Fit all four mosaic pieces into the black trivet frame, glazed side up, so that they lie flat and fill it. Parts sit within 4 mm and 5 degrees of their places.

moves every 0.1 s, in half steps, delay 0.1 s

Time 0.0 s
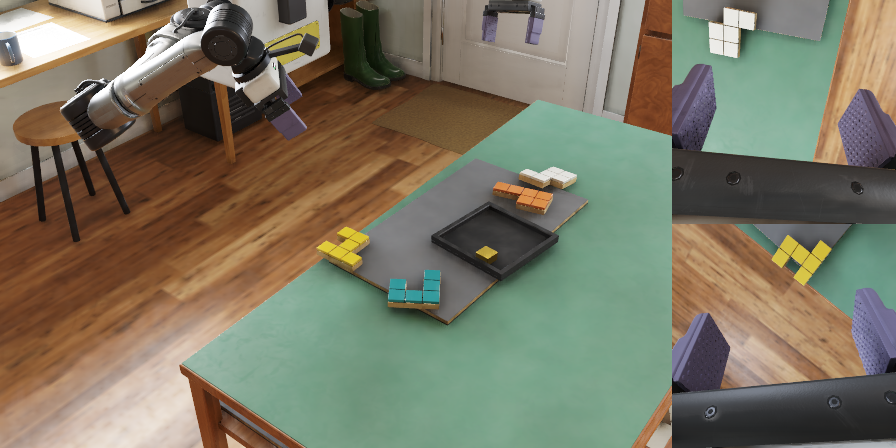C534 R477642548550586513509510401094e388645566 L586650636485591461429517568094e590642729

hold
B500497500
B500489500
B500477500
B500464500
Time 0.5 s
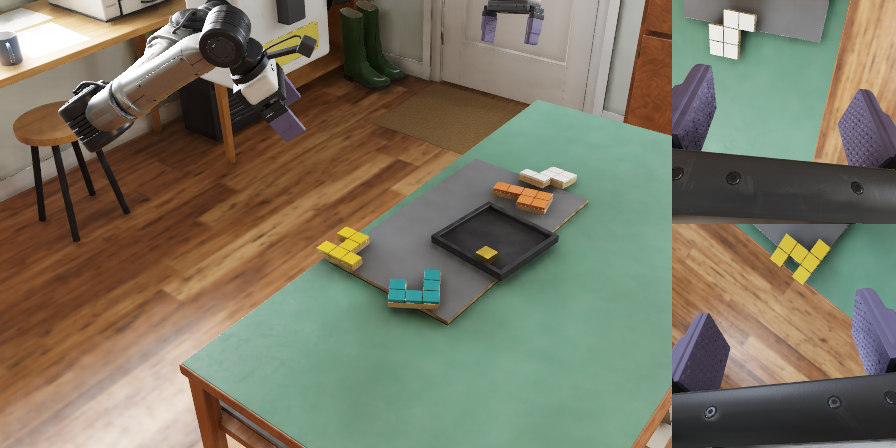C534 R474642545550586513509510401094e385645562 L584649634485591461429517568094e588642726

B500454500
B500446500
B500439500
B500434500
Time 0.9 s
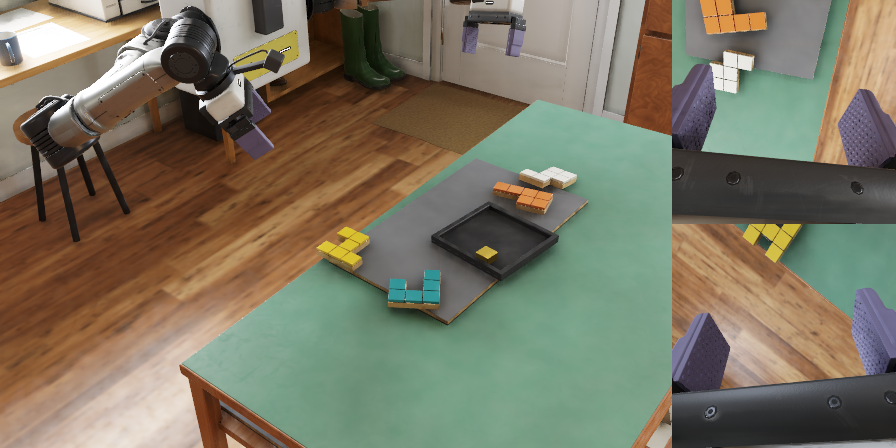C534 R462642531550586513509510401094e375645551 L571650620485591461429517568094e578642714

B500432500
B500432501
B500434501
B500438500
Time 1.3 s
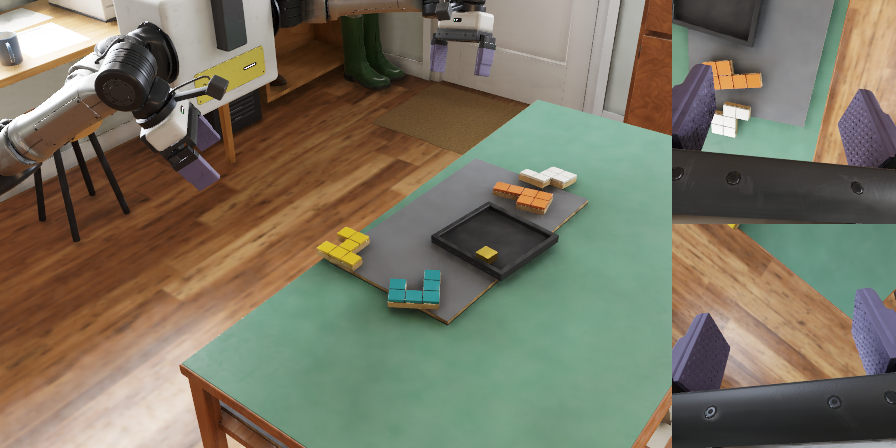C534 R441642506550586513509510401094e352645524 L550650595485591461429517568094e554642688

B500444500
B500452500
B500461500
B500472500
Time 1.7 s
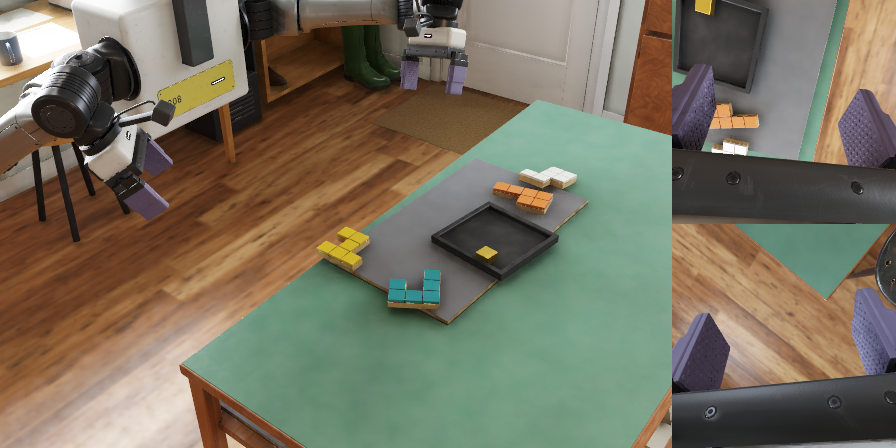C534 R427642490550586513509510401094e338645509 L536650579485591461429517568094e540642672

B500484500
hold
hold
hold
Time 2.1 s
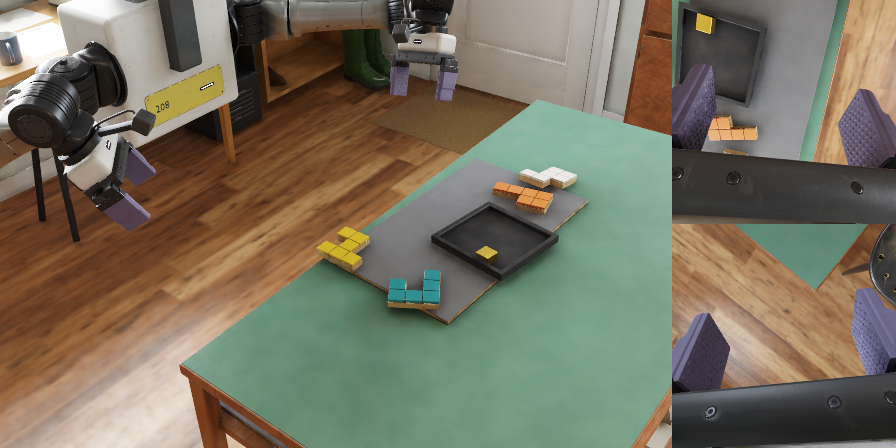C534 R424642488550586513509510401094e336645506 L533650577485591461429517568094e538642669

hold
hold
hold
hold
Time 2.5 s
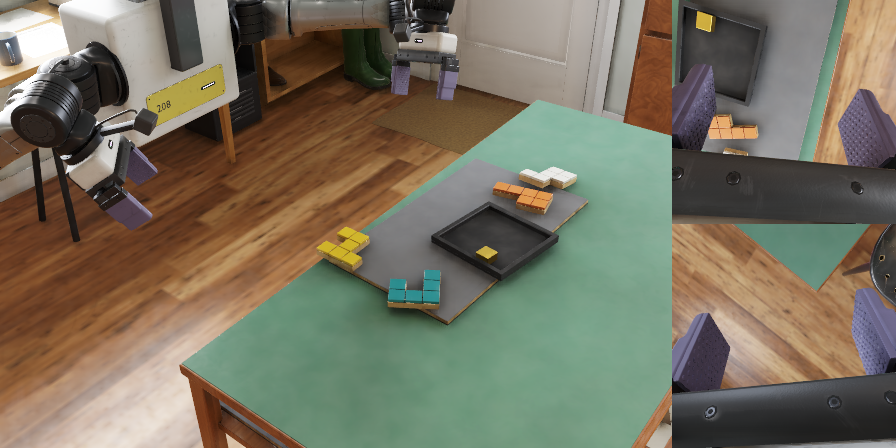C534 R424642488550586513509510401094e336645506 L533650577485591461429518568094e538642669

L501514483502494501460
L499532462504488502460
L497550440506484502460
L498558429505480504500
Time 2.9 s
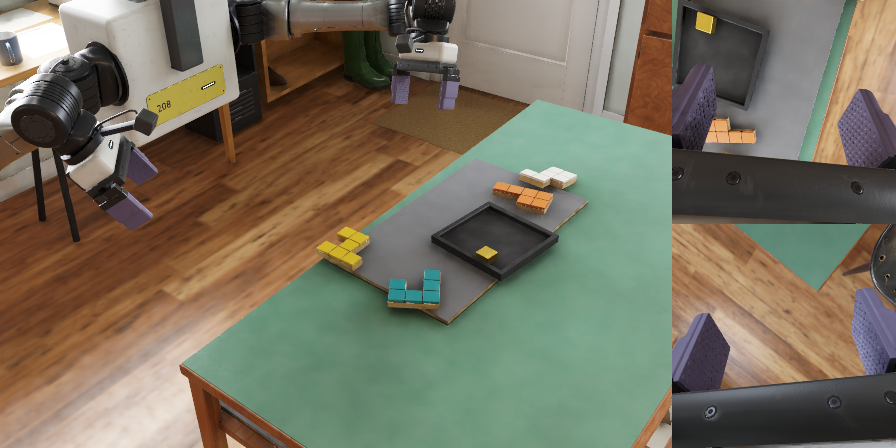C534 R424642488550586513509510401094e336645506 L533655570486591462424515563084e537643663

L498564423502476505463
L499566421499476506500
L497566420496476509500
L497566420491476511500
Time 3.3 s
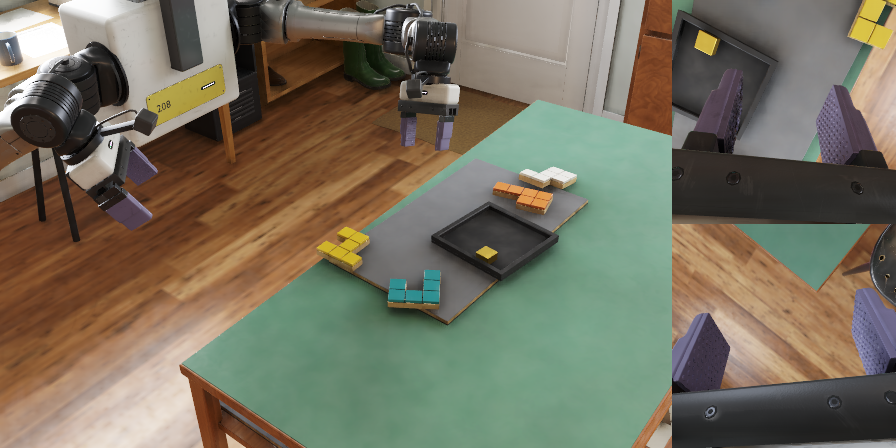C534 R424642488550586513509510401094e336645506 L533667555488591461415511552053e534647653

L497564420486476513500
L497564420480478515500
L496562422476478516500
L497558427474480515500
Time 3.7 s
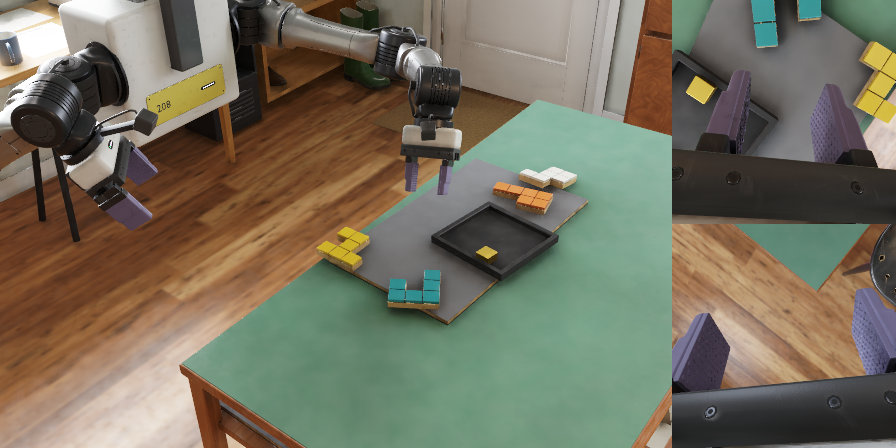C534 R424642488550586513509510401094e336645506 L532681539486585449407506536047e529656643

L498554434472482514500
L499552436470482513500
L500552439469482511500
L499552441469484511500
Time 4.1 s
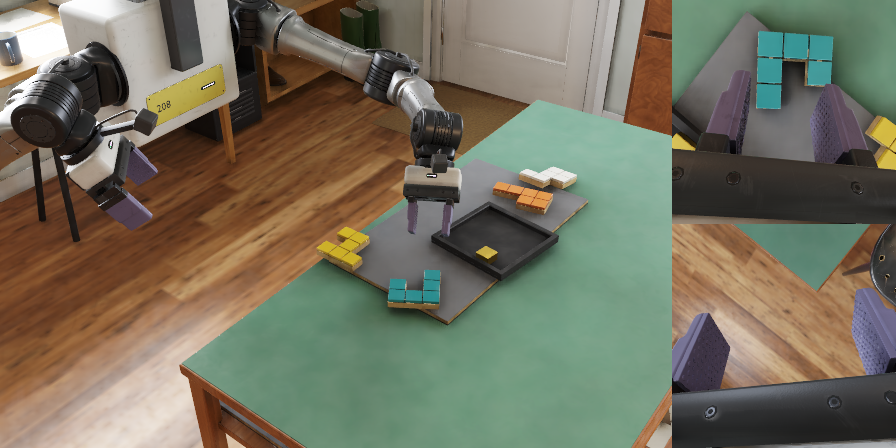C534 R424642488550586513509510401094e336645506 L531694523486570430402502521047e522669635

L501548452475488509500
L501538468481492505500
L503520484
hold
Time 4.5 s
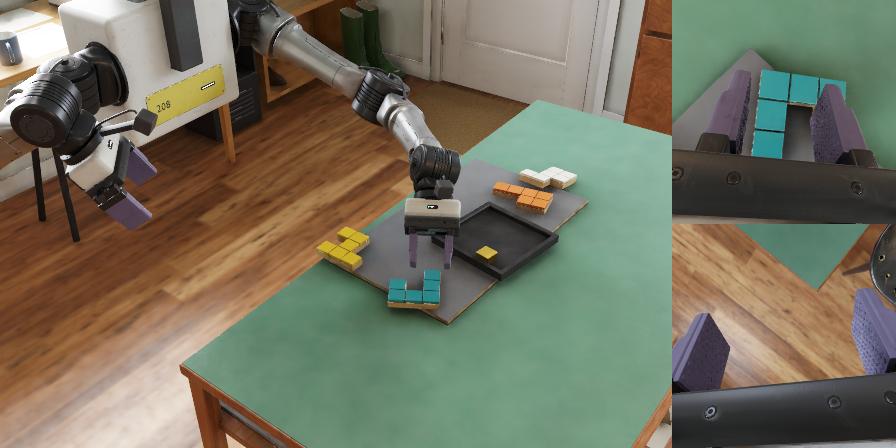C534 R424642488550586513509510401094e336645506 L531702516488559421401500515047e517676632

hold
hold
hold
hold
L501522494
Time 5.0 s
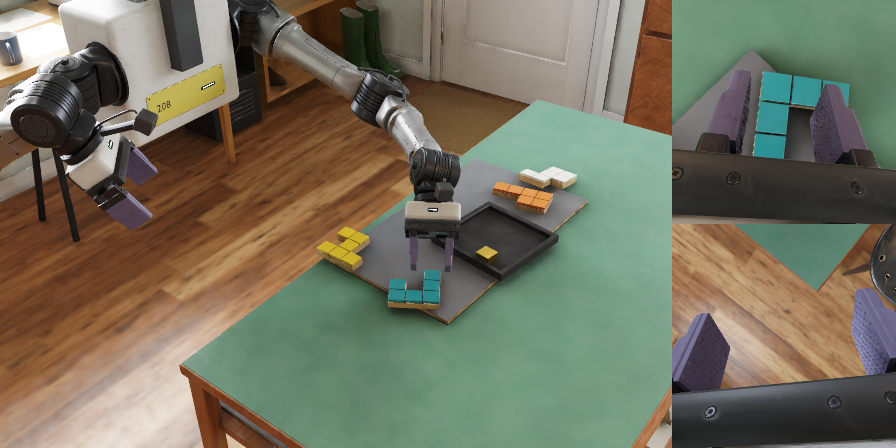C534 R424642488550586513509510401094e336645506 L531702516488559420401500515047e517676632

L503542488
L502548490
L500536496
L502520501
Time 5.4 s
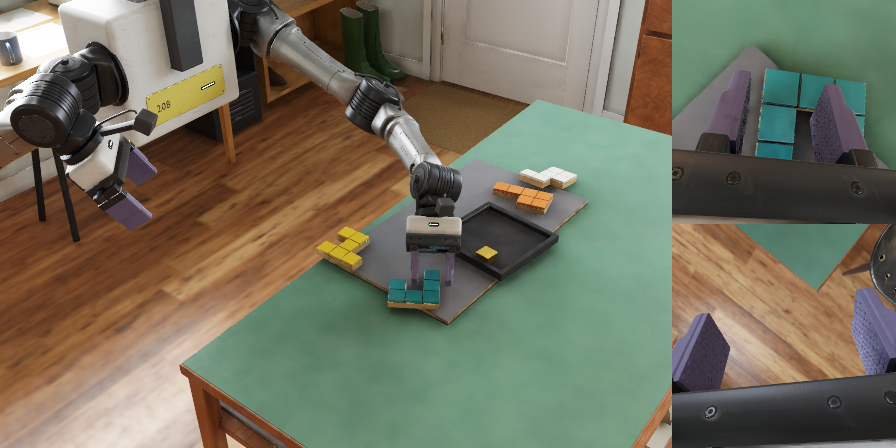C534 R424642488550586513509510401094e336645506 L532709514488559420401500515047e514678629

L502506501
hold
L498500499500500500460
L498500499500500500460
L500500500500500500460
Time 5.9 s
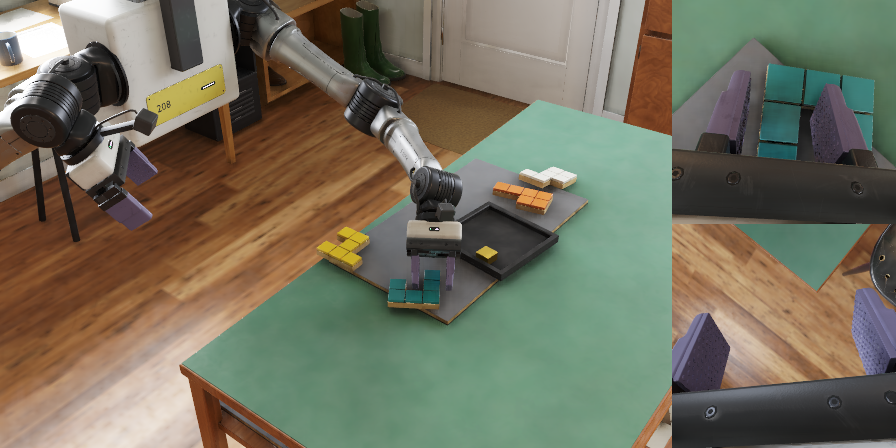C534 R424642488550586513509510401094e336645506 L532711514488559420401500515047e514680629

hold
L500500500500500500460
hold
hold
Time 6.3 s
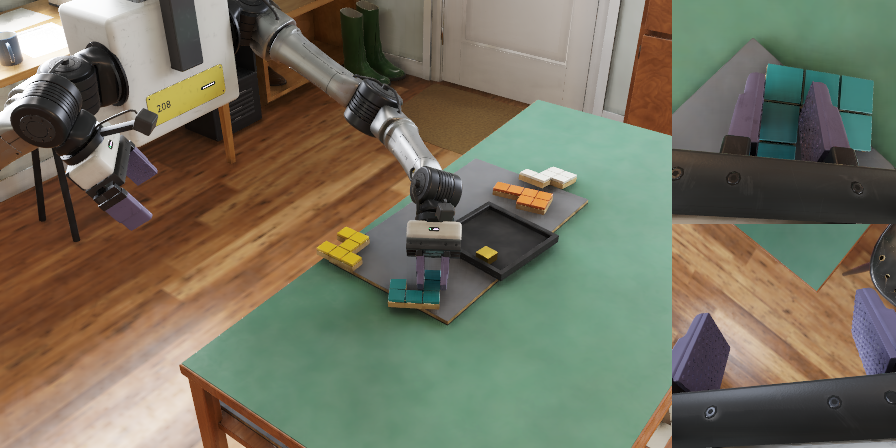C534 R424642488550586513509510401094e336645506 L532711514488559420401500515029e514680629

hold
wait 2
L504484506502492501500
L510470513504482500500
L517464521507474499500
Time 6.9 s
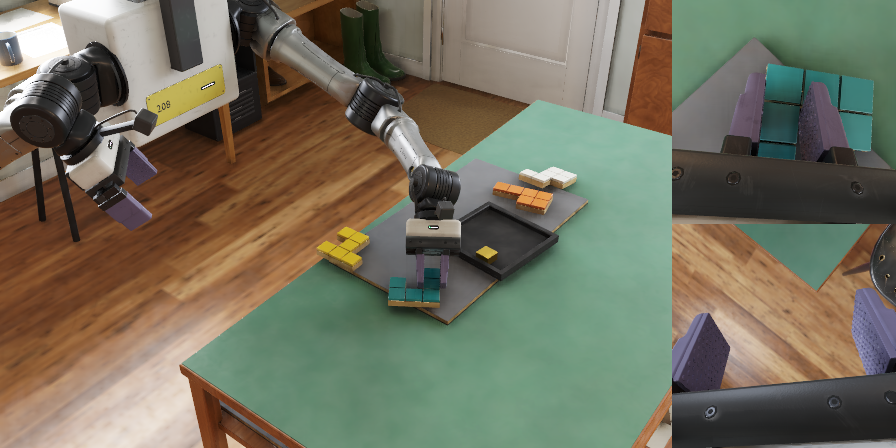C534 R424642488550586513509510401094e336645506 L532709515491560420401500511028e514679630

L522470525509466499500
L522476529508462501500
L522480529510462502500
L521486531509462504500
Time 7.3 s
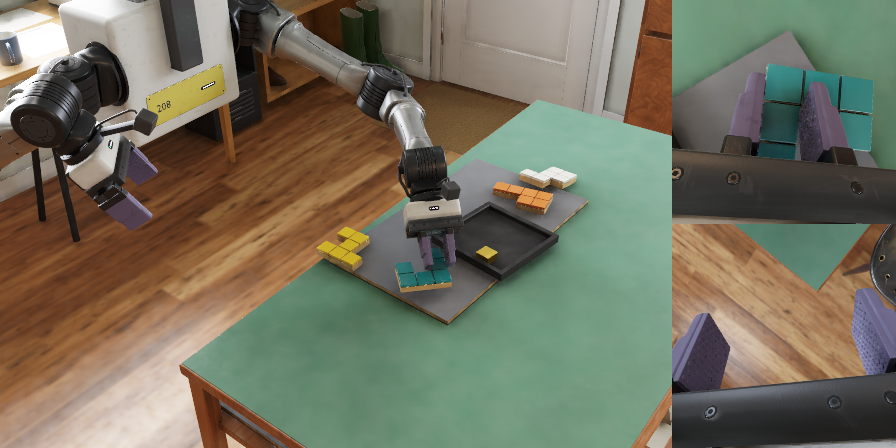C534 R424642488550586513509510401094e336645506 L537703520510565424401500487028e520675636

L522486529507460503500
L521488531507460503500
L523490532507462503500
L523492532507462503500
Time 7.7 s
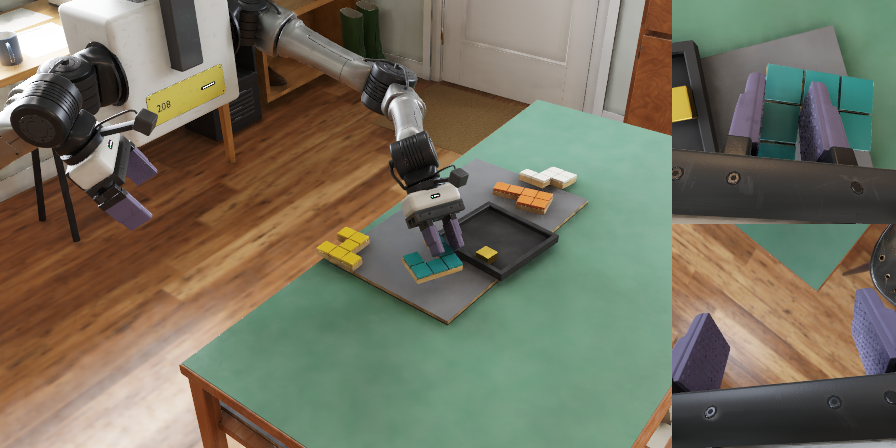C534 R424642488550586513509510401094e336645506 L542700528531570435410500457028e523673639

L521492531507460503500
L520492530505460504500
L520492530505460504500
L521494533503460503500
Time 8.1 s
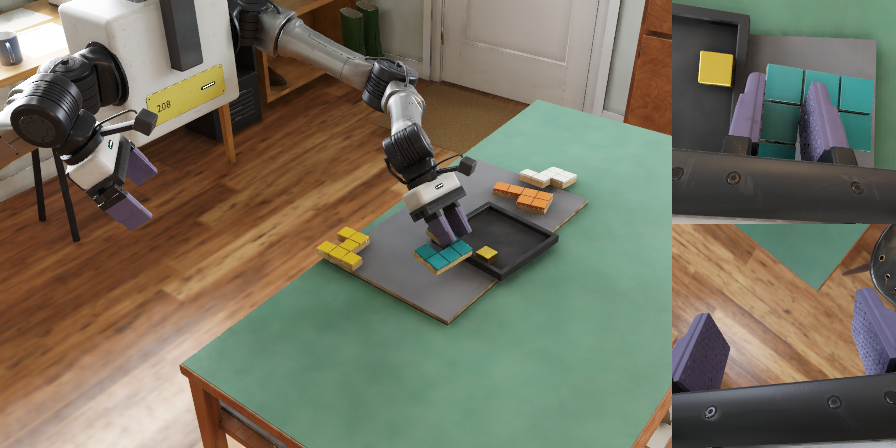C534 R424642488550586513509510401094e336645506 L546699533544573447423499436028e523672639

L521494533504462502500
L521496533502462501500
L519494532502460501500
L519496532500460500500e502486494
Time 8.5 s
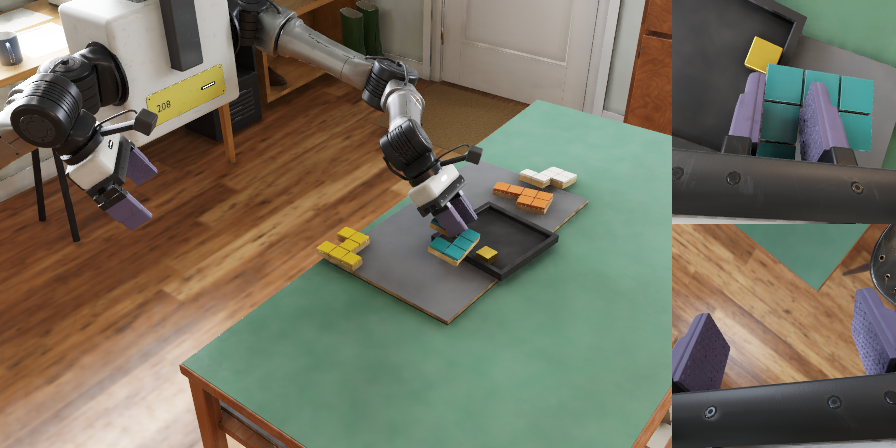C534 R424642488550586513509510401094e336645506 L551698541557574465448500415028e523672639

L519496532500460500500e506476496
L520496535500460500500e508470497
L520496535501460498500e504474495
L521496533500460496500e503472493
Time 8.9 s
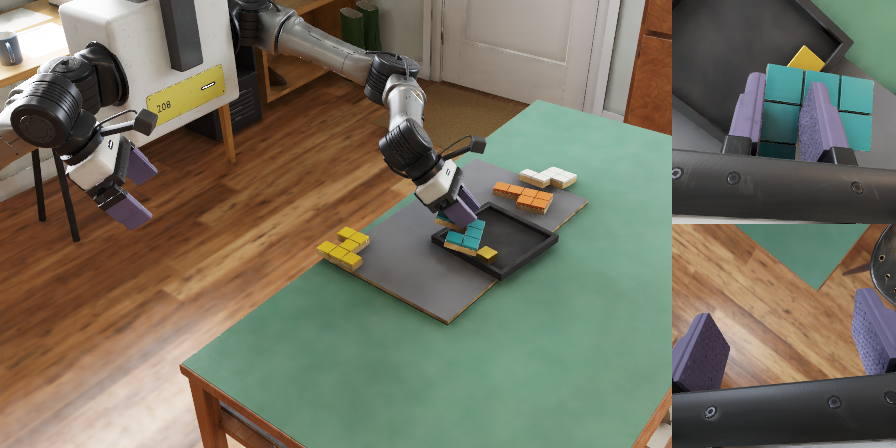C534 R424642488550586513509510401094e336645506 L555697548565574483475500403028e525667638

L517500531500462496500e504464491
L516498533500462496500e504464491
L518498534501460494500e499470491
L518500534501460494500e497470486
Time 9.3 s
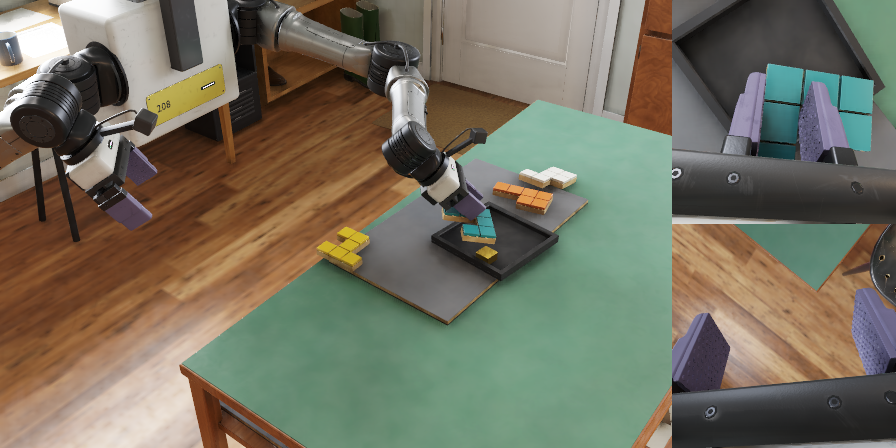C534 R424642488550586513509510401094e336645506 L559697555570571502503500400028e525660636

L516498533501462492500e496468483
L516498533501462492500e495474482
L516502533501462492500e492482479
L516504533504460491500e487486479
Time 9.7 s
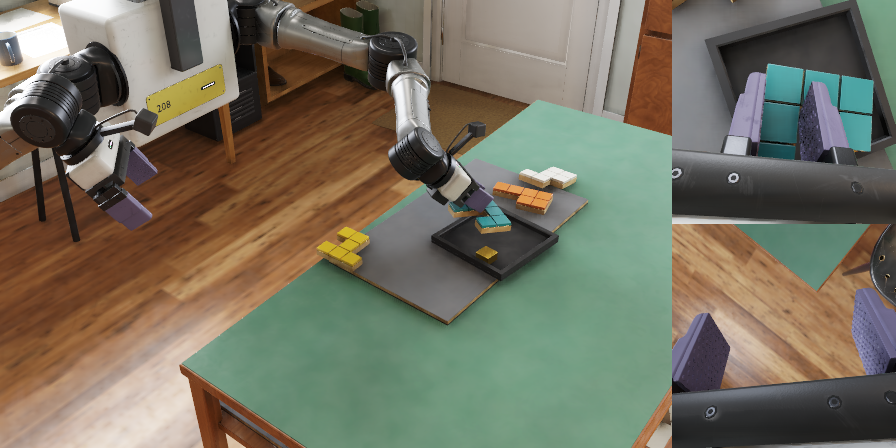C534 R424642488550586513509510401094e336645506 L562697562571567520528500404028e524656634

L515504535504462491500e489486476
L514506532504462491500e485494474
L514510532506464492500
L510518526505470493500
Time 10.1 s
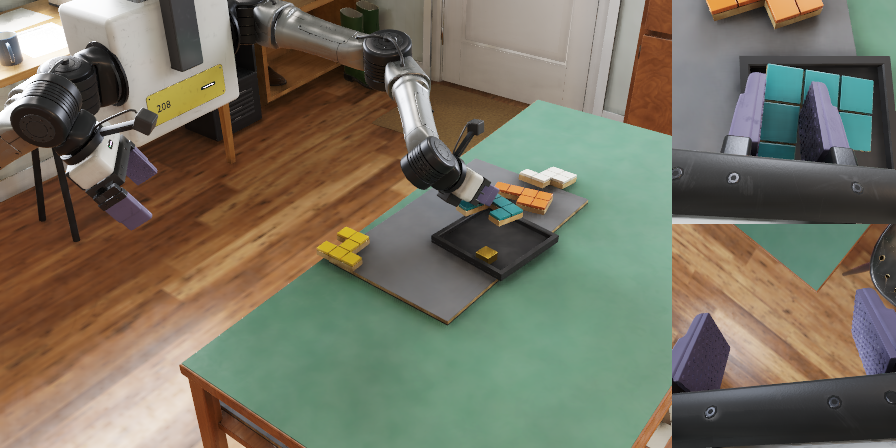C534 R424642488550586513509510401094e336645506 L565698569567562542553500415028e522653629

L507520518504478495500
L502514510
L501504503500496500500
hold
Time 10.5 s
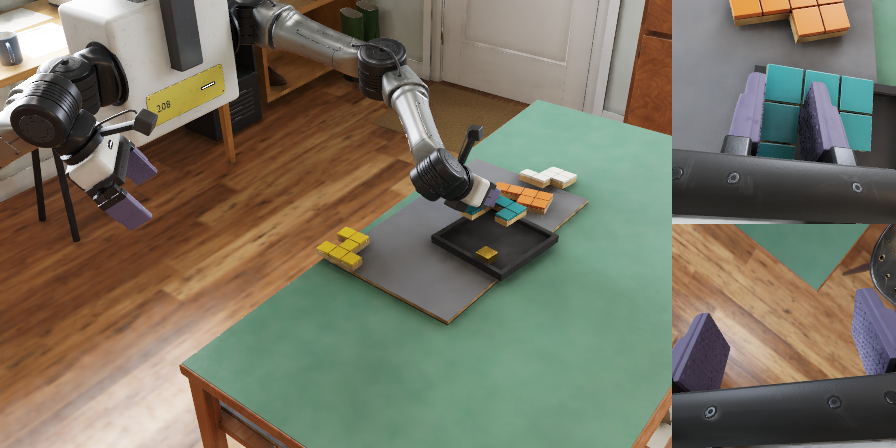C534 R424642488550586513509510401094e336645506 L566701572562559552564500423028e519656626

hold
L500506500
L500512500501498498500
L502516501
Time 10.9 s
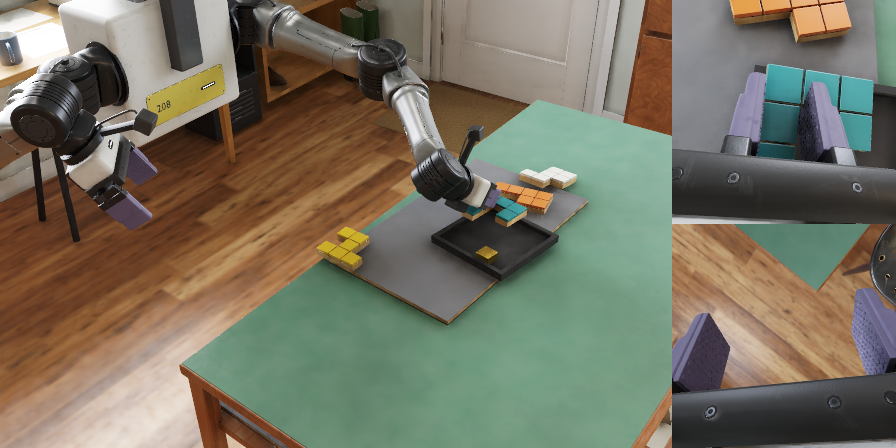C534 R424642488550586513509510401094e336645506 L566702572562559552564500423028e519656626

L501516498
L501516498
L501518498
L500518500
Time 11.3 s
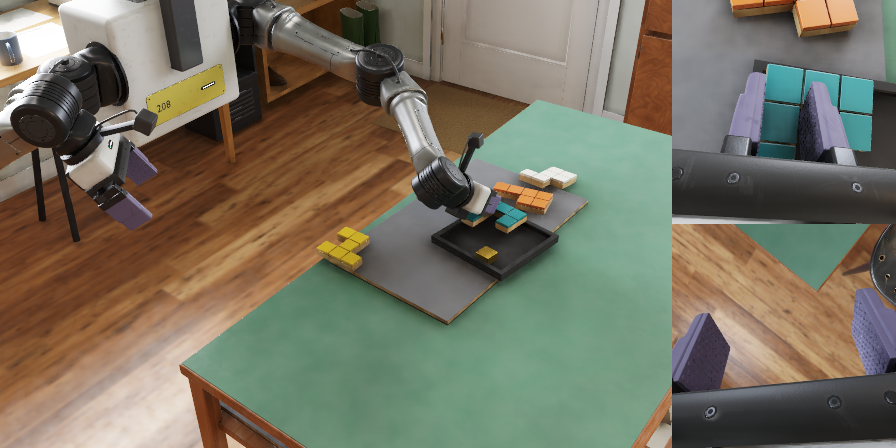C534 R424642488550586513509510401094e336645506 L567706572561559553565500424028e517659624

L498518499
L501514503
hold
hold
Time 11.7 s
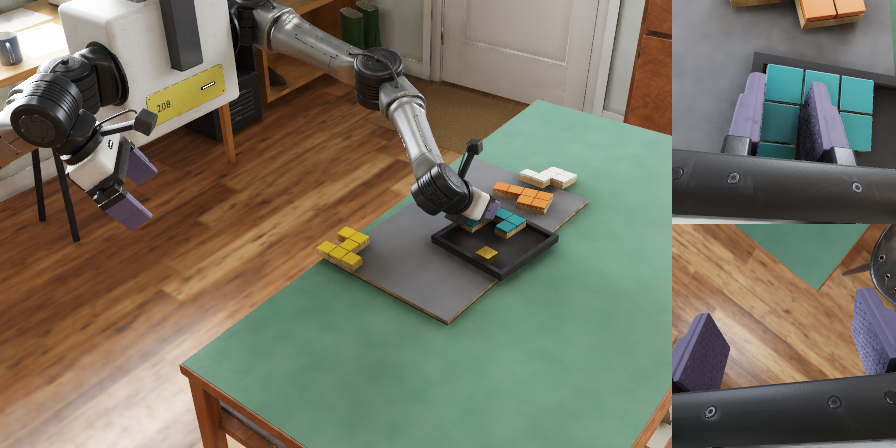C534 R424642488550586513509510401094e336645506 L566709572562559552565500424028e516661624

L502502501500500500510
hold
hold
hold
L499492502
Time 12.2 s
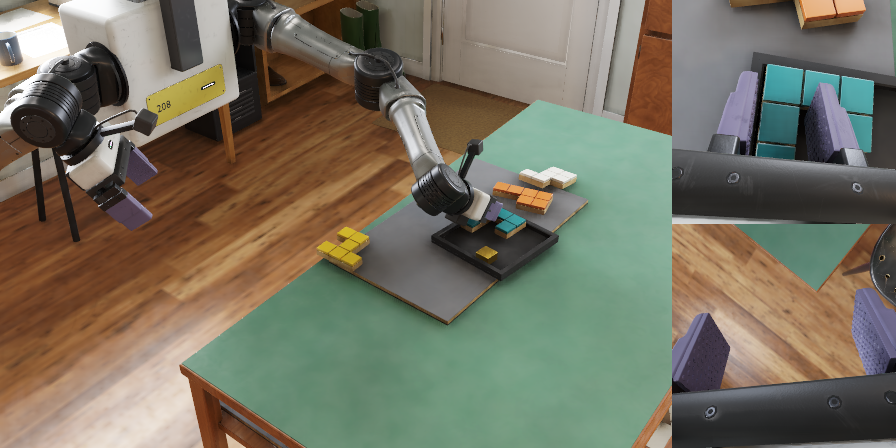C534 R424642488550586513509510401094e336645506 L567709572562559552565500424038e516661624

L499478502
L506468502497504501500
L512470507494512504500
L523478517493520506540
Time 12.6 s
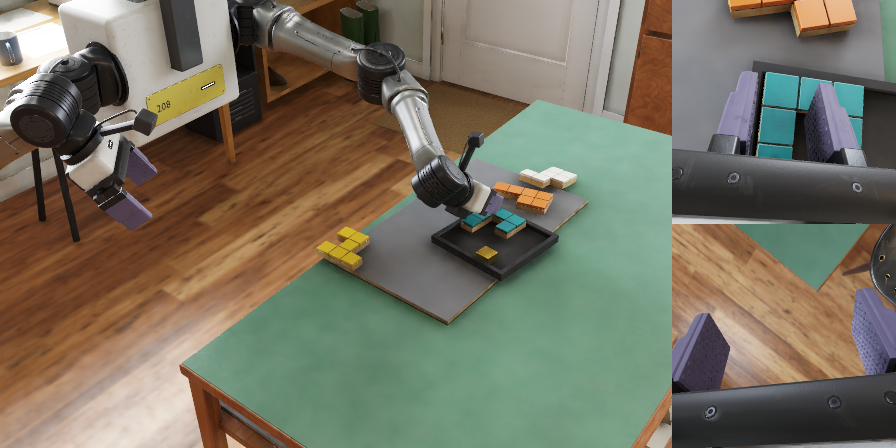C534 R424642488550586513509510401094e336645506 L568704573563560549562499421038e520657628

L533484525492528508540
L536490527489534510540
L538490527489536510540
L539494530491536511540
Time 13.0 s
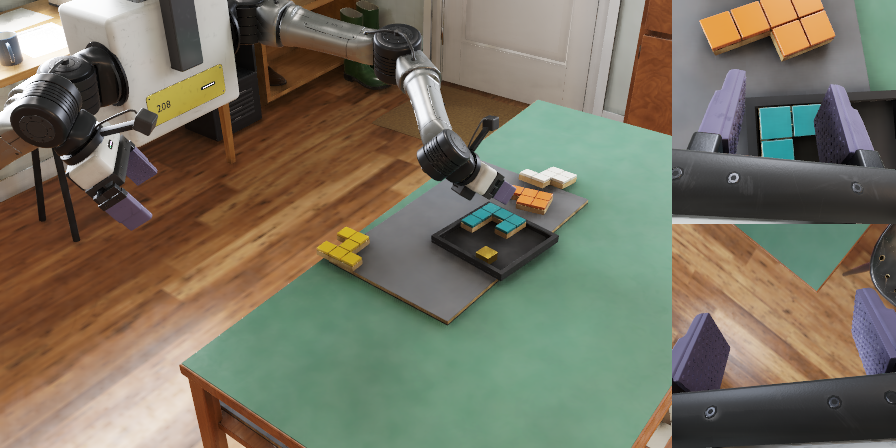C534 R424642488550586513509510401094e336645506 L575701578568567530542497409062e530653643

L539496530492536509500
L538496529492536508500
L538498529492536508500
L539498530495538507500
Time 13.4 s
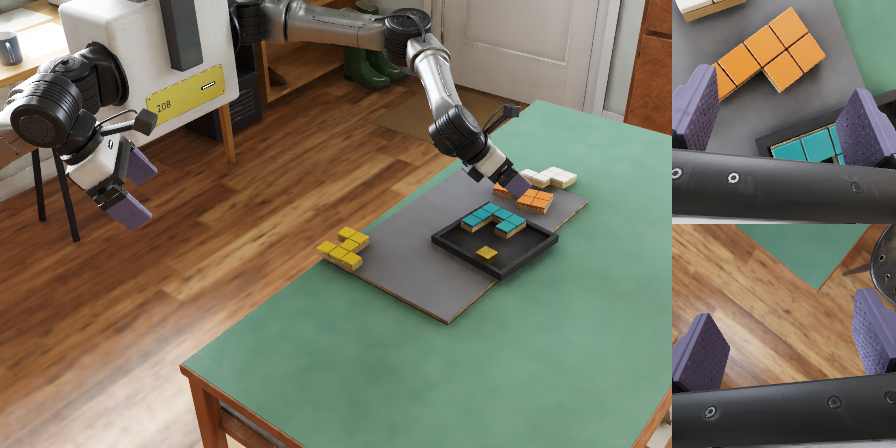C534 R424642488550586513509510401094e336645506 L583700584568573508518494402093e536651659

L541498531496538505500
L541498531495538502500
L539500532494538499500
L539502532495538496500
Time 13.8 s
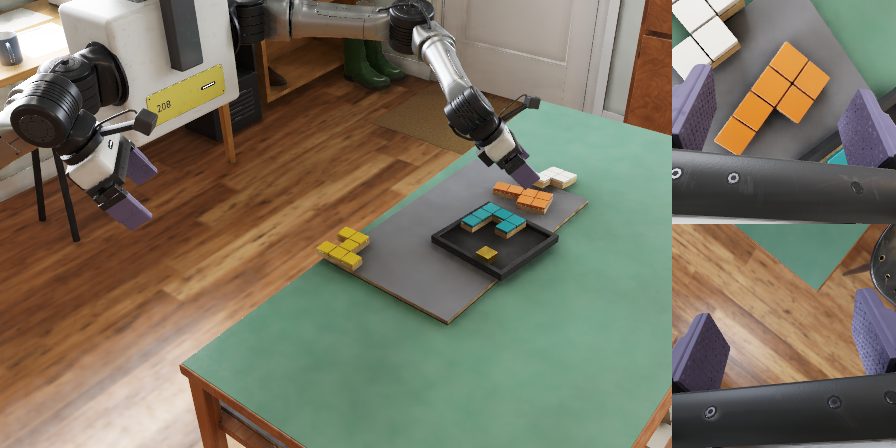C534 R424642488550586513509510401094e336645506 L591700591566574486490491401093e538650674

L539500530493538495500
L538500529494538493500
L538502529492536492500
L537504531491536492500e498500549
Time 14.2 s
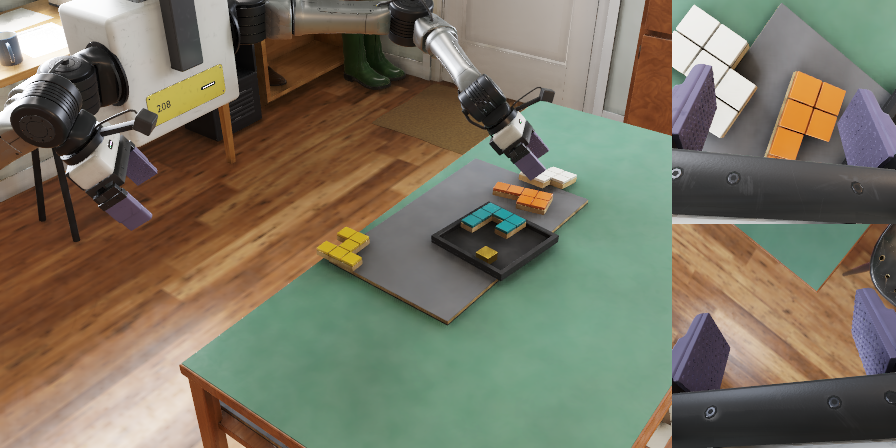C534 R424642488550586513509510401094e336645506 L598700596563570468466488407093e538651683

L537504531489536491500
L534504528489536491500
L532510527489536491500
L529510523489532491500
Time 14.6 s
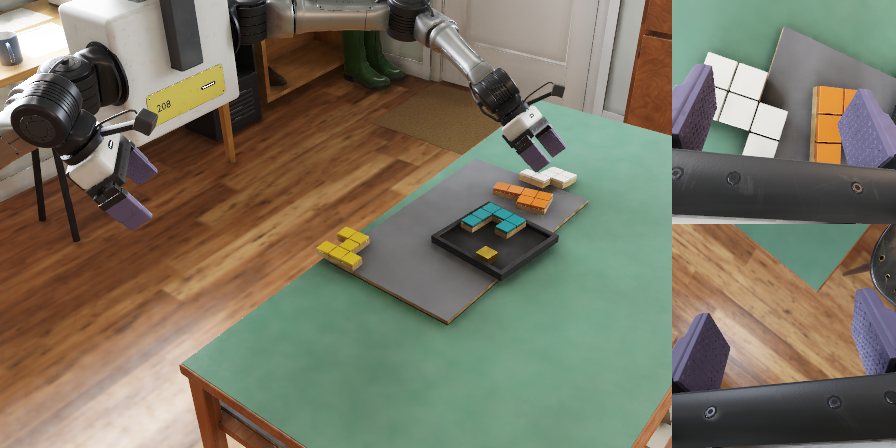C534 R424642488550586513509510401094e336645506 L606701602556563447442485420093e538651693

L524512521490524493500
L514512513493514495500
L507508505
hold
